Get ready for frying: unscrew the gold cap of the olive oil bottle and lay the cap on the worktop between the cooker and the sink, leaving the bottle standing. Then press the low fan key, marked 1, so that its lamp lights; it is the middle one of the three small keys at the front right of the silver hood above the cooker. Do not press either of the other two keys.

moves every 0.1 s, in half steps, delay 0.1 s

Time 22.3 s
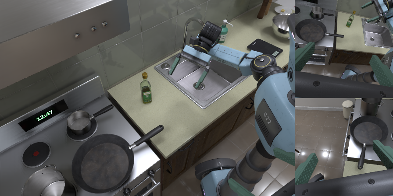C551 R529660402450560438418491557110e568684484 L549609293465559573587492548110e604641234

hold
E490509
E465531
E434558
E413576
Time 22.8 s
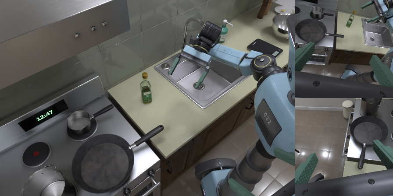C551 R529660402450560438418491557110e568684484 L549609293465559573587492548110e604641234

E413577
E435558
hold
hold
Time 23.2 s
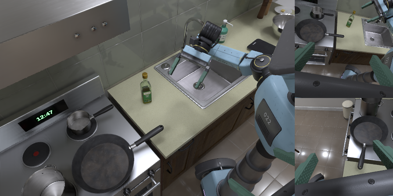C551 R529660402450560438418491557110e568684484 L549609293465559573587492548110e604641234

hold
hold
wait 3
R500496500 L500496500
R500484500e500484500 L500484500e500484500
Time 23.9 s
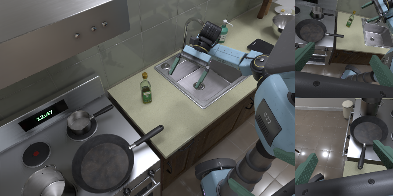C551 R529660402450560438418491557110e568684484 L549609293465559573587492548110e604641234

R500468500e500468500 L500468500e500468500
R500454500e499456498 L500456500e498456501
R500448500e495450496 L500448500e495450503
R500450500e497452500 L500450500e497452502
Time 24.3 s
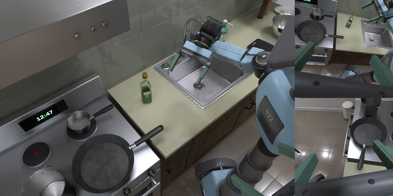C551 R529654402450560438418491557110e567677484 L549603293465559573587492548110e604634235

R500456500e500456500 L500456500e500456500
R500460500e501458502 L500458500e502458499
R500460500e501458502 L500458500e502458499
R500458500e500458500 L500458500e502458499
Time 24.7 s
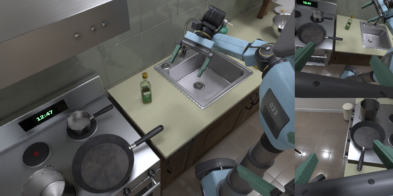C551 R529643402450560438418491557110e567667484 L549592293465559573587492548110e604624235

R500464500e504462502 L500464500e503462498
R500476500e508472504 L500478500e505474494
hold
R500498500
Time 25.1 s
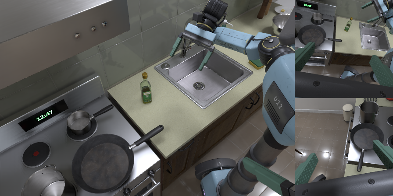C551 R529636402450560438419491557110e568659484 L549585293465559573587492548110e604616234

hold
hold
hold
R498516511499502498500 L499506508495504503460
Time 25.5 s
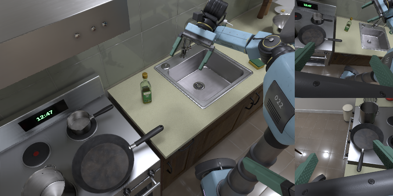C551 R529635402450560438418491557110e568659484 L549585293465559573587492548110e604616234

R496538522499502496500 L494518519490510510460
R492562537500504493500 L490530534484516516460
R490576549499506491500 L487538541481520518468
R491584553499506491500 L488542542478522518500
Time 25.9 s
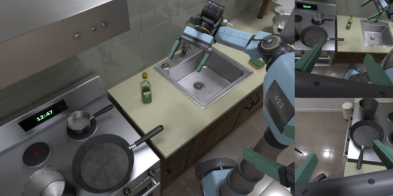C551 R528643406450561438419494559110e576663489 L548589297466562571591501542077e603617234

R492586552499506491500e584534529 L488542542478522518500
R492586552500508493500e574544514 L490544541479522519500
R492590555500508493500e567554502 L490548541481524518500
R493594556500510493500e566564490 L491548543480524517500
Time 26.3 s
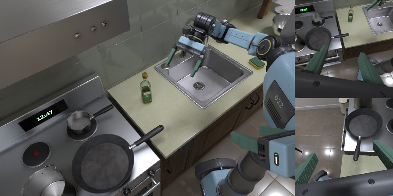C551 R526661418451563440422499563110e594671495 L545598307468568566595520525060e598618236

R494594558500510493500 L491550546478524518500
R493594559501510494500 L491550546478526518500
R491596557502512496500 L492552545480528517500
R490594556500514497500 L494554543482528515500e476502514
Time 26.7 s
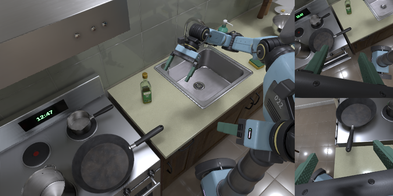C551 R524682430450565443427503568110e608685492 L543609316471574560594535502060e593619238

R490592556499514498500 L494554543480528514500
R490590559500514500500 L495554545479528515500
R489590557501516502500 L495554545482528515500
R487588555501518504500 L495556545482528515500
